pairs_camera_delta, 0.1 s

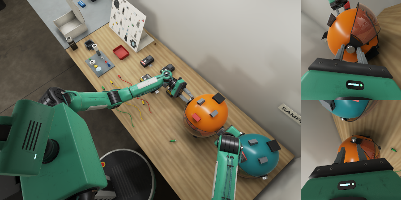R 368 161 941, 32 -7 95, -61 75 26, 38. L 234 -5 1152, 61 67 -42, -31 69 65, 39. Base. Camera 1205, -12 -45 -89

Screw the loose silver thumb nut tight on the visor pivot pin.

R: position x=+0 y=+0 z=+0 rotation rx=+0.0 ry=+0.1 rz=+0.0 | L: position x=-1 y=-1 z=+0 rotation rx=-13.6 ry=-14.6 rz=+9.2 | base forward=+0 left=+0 turn_left=+0.0
